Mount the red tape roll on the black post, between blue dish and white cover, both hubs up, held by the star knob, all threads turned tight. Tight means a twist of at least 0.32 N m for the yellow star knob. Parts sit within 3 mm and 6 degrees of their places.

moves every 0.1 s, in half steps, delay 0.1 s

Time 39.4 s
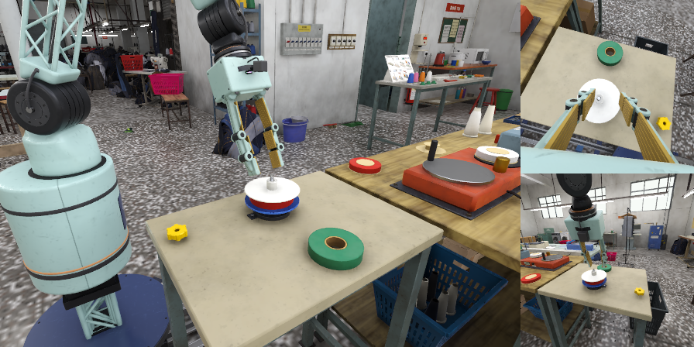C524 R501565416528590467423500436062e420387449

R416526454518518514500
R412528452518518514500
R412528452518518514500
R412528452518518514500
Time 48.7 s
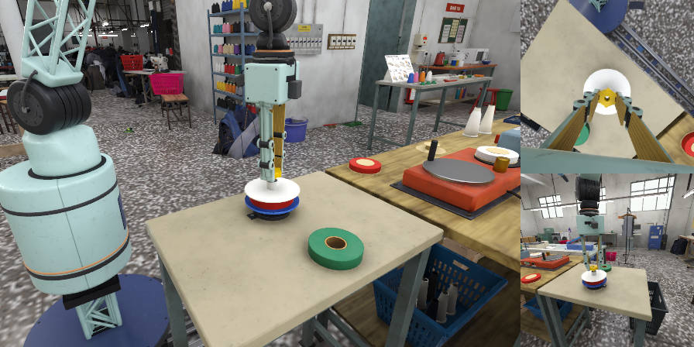C524 R507570419501600500550499587041e434395436

R502500498500582500500
R502500498502584500500
R502500498502584500500
R502500498502582500500
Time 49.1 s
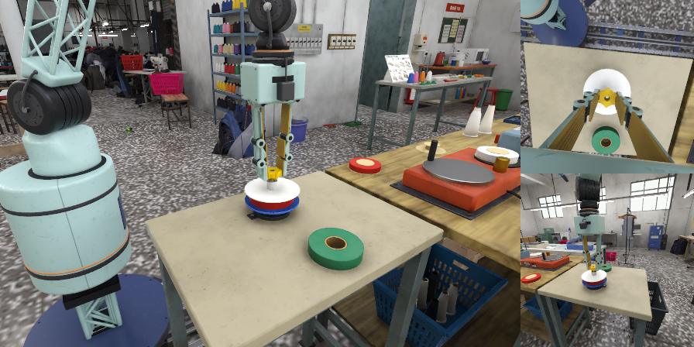C524 R507570419501600500591499542041e434394436

R502500498502582500500
R502500498502582500500
R502500498502584500500
R500500498502584500500
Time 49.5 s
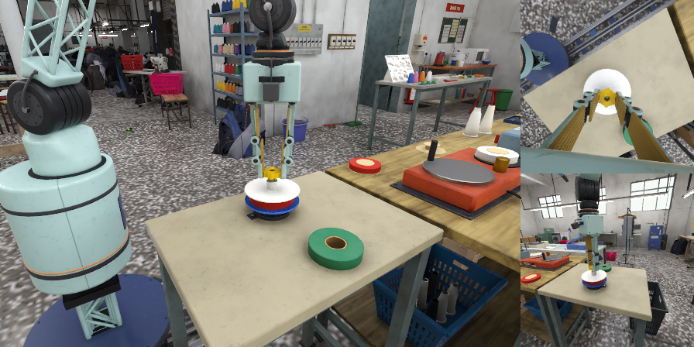C524 R507570419501600500598499482041e434394436

R500500498502584500500
R500500498502582500500
R500500498502582500500
R500500498504582500500
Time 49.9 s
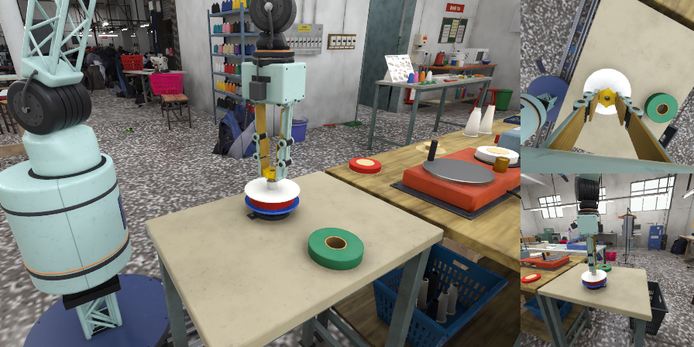C524 R507570419501600499570499428041e434395436

R500500498504580498500
R500500498504572498500
R500500500502560500517
R500500500502542500500
